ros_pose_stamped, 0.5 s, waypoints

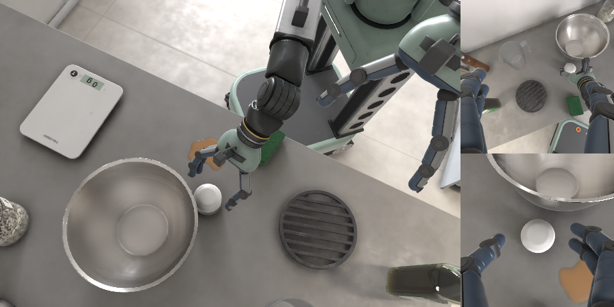R 546 450 101, 57 27 -78, 44 -90 0, 85, tips 0 -51 146, 12 51 147, -12 50 147. L 366 530 432, 53 31 -79, 37 -92 -12, 126, tips 0 75 145, 12 -74 147, -12 -74 147. Camera 602 630 828, -15 -31 -94, -95 32 4
right_pose: {position: {x: 0.5463, y: 0.4502, z: 0.1009}, orientation: {x: -0.919, y: -0.211, z: -0.325, w: 0.074}}
right_gripper: {position: 0.0846}
right_thumb: {thumb_x: 0.0000, thumb_y: -0.0513, thumb_z: 0.1459}
right_index: {index_x: 0.0115, index_y: 0.0506, index_z: 0.1467}
right_middle: {middle_x: -0.0115, middle_y: 0.0501, middle_z: 0.1468}
left_pose: {position: {x: 0.3658, y: 0.5297, z: 0.4319}, orientation: {x: -0.931, y: -0.161, z: -0.306, w: 0.115}}
left_gripper: {position: 0.1261}
left_thumb: {thumb_x: 0.0000, thumb_y: 0.0751, thumb_z: 0.1454}
left_index: {index_x: 0.0115, index_y: -0.0741, index_z: 0.1465}
left_middle: {middle_x: -0.0115, middle_y: -0.0741, middle_z: 0.1465}

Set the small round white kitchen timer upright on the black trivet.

right_pose: {position: {x: 0.5519, y: 0.4535, z: 0.0824}, orientation: {x: -0.918, y: -0.211, z: -0.326, w: 0.075}}
right_gripper: {position: 0.0778}
right_thumb: {thumb_x: 0.0000, thumb_y: -0.0453, thumb_z: 0.1459}
right_index: {index_x: 0.0115, index_y: 0.0476, index_z: 0.1468}
right_middle: {middle_x: -0.0115, middle_y: 0.0472, middle_z: 0.1468}
left_pose: {position: {x: 0.3655, y: 0.5296, z: 0.4320}, orientation: {x: -0.931, y: -0.161, z: -0.307, w: 0.116}}
